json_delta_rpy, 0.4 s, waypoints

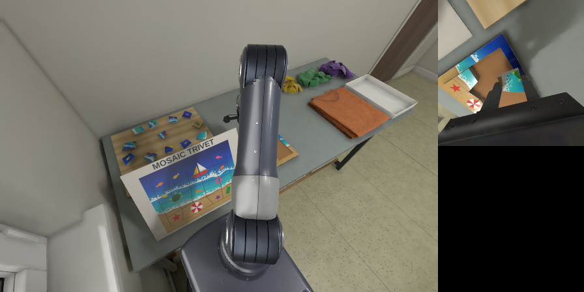R 470 -288 867, -2 -11 -99, 98 -22 0, 45. Base. Head -29 53. Camera 7 116 1590, 53 -29 -80, -48 -88 0

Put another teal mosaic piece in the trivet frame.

{"arm": {"position": {"x": -88.3, "y": -6.8, "z": -6.9}, "rotation": {"roll": -0.2, "pitch": 0.0, "yaw": 21.8}, "grip": 0.36}, "base": {"forward": 0.2, "left": 0.2, "turn_left": 0.0}}
